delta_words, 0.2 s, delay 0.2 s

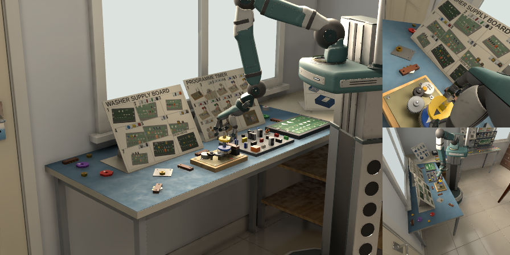R 132 740 2176, -8 98 -21, -90 2 43, 29, tips 15 16 124, 15 75 125, 6 45 63. Base. Camera 1625, 0 31 95, 100 1 0

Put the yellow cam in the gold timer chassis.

R down 28 tipaway 0 close 15t501511499i501490499m500500500 B500500500
